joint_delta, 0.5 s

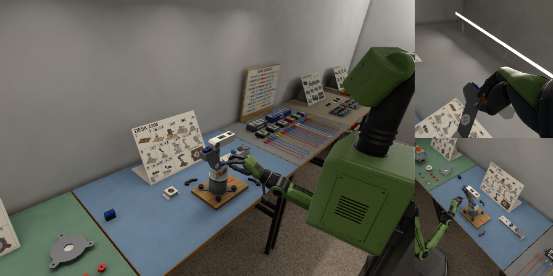R joints -18 17 121 8 0, 492 -186 239, 97 1 -26, 25 29 93, 9, tips 14 33 124, 25 55 125, 6 57 125, -10 43 55. Torso joints 741. Base. Camera 76 626 826, 49 -74 -46, -81 -58 6

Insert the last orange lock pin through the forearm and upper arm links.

R555384402684375491t504517495i496488495m500494498r500499501 T501 B500500500
